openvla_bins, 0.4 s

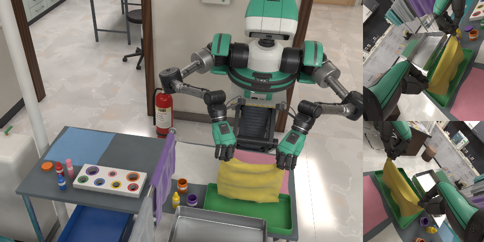R 168 129 1340, 0 81 59, 32 56 -77, 0, tips 13 49 123, 22 47 125, 6 54 127, -13 47 122, -28 49 110. L 360 156 1313, -1 81 58, 66 -43 61, 0, tips 15 -41 125, 21 -53 126, 4 -50 125, -13 -47 121, -28 -49 110. Base. Camera 1115, 1 -81 -59

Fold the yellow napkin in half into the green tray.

124 152 125 128 128 128 0 128 128 128 128 128 128 128 128 128 128 128 128 128 128 128 125 153 125 128 128 128 0 128 128 128 128 128 128 128 128 128 128 128 128 128 128 128 128 128 128
